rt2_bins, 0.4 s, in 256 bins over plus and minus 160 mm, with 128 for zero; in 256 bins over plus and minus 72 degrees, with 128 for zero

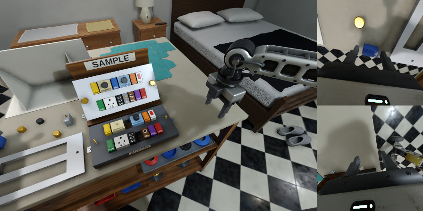R 421 -260 117, 1 0 -100, -96 -26 -1, 62. L 448 552 34, 0 0 -100, -97 -26 0, 62. Base. Head -8 48. Camera 118 -11 506, 66 -9 -75, -14 -99 0

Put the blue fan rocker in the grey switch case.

0 128 128 128 128 128 128 112 128 128 128 128 128 128 243 128 128 128 128 128
